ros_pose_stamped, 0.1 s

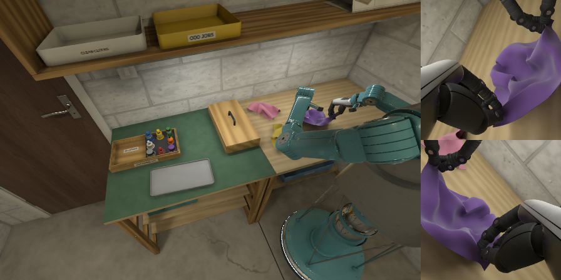R 458 -131 890, 0 0 -100, 100 9 0, 0, tips 14 46 122, 25 52 124, 3 54 124. L 518 22 889, 0 0 -100, -66 75 0, 0, tips 15 -42 123, 20 -55 125, 3 -51 123. Base. Camera -122 687 1609, 65 -14 -75, -28 -96 -6
right_pose: {position: {x: 0.4577, y: -0.1312, z: 0.8897}, orientation: {x: 0.676, y: 0.737, z: -0.003, w: 0.001}}
right_gripper: {position: 0.0000}
right_thumb: {thumb_x: 0.0141, thumb_y: 0.0460, thumb_z: 0.1219}
right_index: {index_x: 0.0251, index_y: 0.0524, index_z: 0.1241}
right_middle: {middle_x: 0.0031, middle_y: 0.0537, middle_z: 0.1237}
left_pose: {position: {x: 0.5184, y: 0.0218, z: 0.8894}, orientation: {x: 0.356, y: -0.935, z: -0.001, w: 0.000}}
left_gripper: {position: 0.0000}
left_thumb: {thumb_x: 0.0148, thumb_y: -0.0423, thumb_z: 0.1228}
left_index: {index_x: 0.0202, index_y: -0.0549, index_z: 0.1248}
left_middle: {middle_x: 0.0030, middle_y: -0.0514, middle_z: 0.1233}
base: {forward: 0.0000, left: 0.0000, turn_left: 0.000}

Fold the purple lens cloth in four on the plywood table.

right_pose: {position: {x: 0.4577, y: -0.1312, z: 0.8907}, orientation: {x: 0.676, y: 0.737, z: -0.003, w: 0.001}}
right_thumb: {thumb_x: 0.0191, thumb_y: 0.0708, thumb_z: 0.1085}
right_index: {index_x: 0.0198, index_y: 0.0369, index_z: 0.1157}
right_middle: {middle_x: 0.0043, middle_y: 0.0448, middle_z: 0.1194}
left_pose: {position: {x: 0.5185, y: 0.0218, z: 0.8891}, orientation: {x: 0.360, y: -0.933, z: -0.003, w: 0.004}}
left_thumb: {thumb_x: 0.0190, thumb_y: -0.0710, thumb_z: 0.1078}
left_index: {index_x: 0.0196, index_y: -0.0341, index_z: 0.1147}
left_middle: {middle_x: 0.0043, middle_y: -0.0444, middle_z: 0.1193}
base: {forward: 0.0000, left: 0.0002, turn_left: 0.000}
